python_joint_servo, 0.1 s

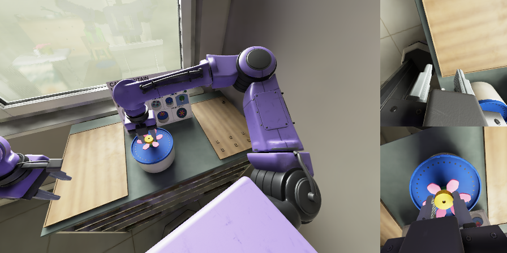R joints 122 27 69 104 -35 -95 -66, 452 -57 191, 0 -1 -100, 28 96 -1, 35. L joints 144 58 46 121 -36 -98 137, 420 241 197, 0 0 -100, 83 -55 0, 44. Torso joints 731. Base. Head -32 50. Camera 115 -40 613, 54 -35 -77, -54 -84 0
right.servo_j([2.122, 0.478, 1.205, 1.807, -0.614, -1.664, -1.159])
right.gripper.move(0.035)
left.servo_j([2.508, 1.009, 0.807, 2.112, -0.624, -1.706, 2.390])
left.gripper.move(0.044)
torso.move(0.731)
base.move(0.000, 0.000, 0.000)
head.move(-0.567, 0.874)

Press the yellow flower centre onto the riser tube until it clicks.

right.servo_j([2.117, 0.472, 1.206, 1.806, -0.622, -1.653, -1.159])
right.gripper.move(0.025)
left.servo_j([2.508, 1.011, 0.807, 2.112, -0.624, -1.706, 2.389])
